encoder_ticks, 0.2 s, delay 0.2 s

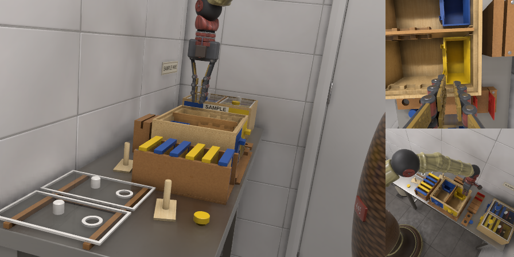R joints 42 52 10 65 0 53 -126, 592 -503 166, 0 1 -100, 99 -11 0, 13. Torso joints 385. Base. Camera 444 684 349, 13 -96 -24, -98 -16 11
2527,2637,2157,2790,2054,2656,610,13,385,0,0,2048

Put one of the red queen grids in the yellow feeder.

2528,2645,2153,2781,2054,2661,610,13,385,30,-59,2048
